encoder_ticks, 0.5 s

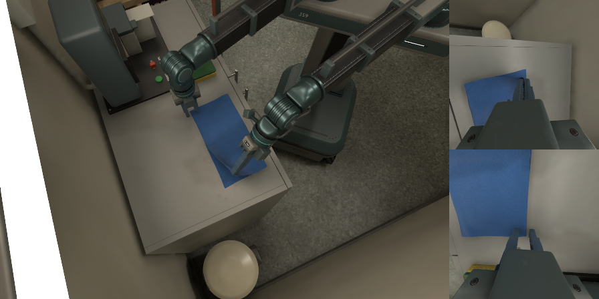R joints 27 112 112 1 -91 -70, 602 -454 14, -1 2 -100, 68 -73 -2, 22. L joints -30 145 131 0 -54 78, 756 -240 59, 51 -29 -81, 58 -58 57, 2. Torso joints 623. Camera 969 -174 826, -32 -15 -94, -36 93 -2
2361,112,112,2056,1012,1246,22,1704,145,131,2043,1432,2939,2,623

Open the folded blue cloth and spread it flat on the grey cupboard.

2358,107,107,2058,1016,1249,1,1704,145,131,2043,1432,2939,0,622
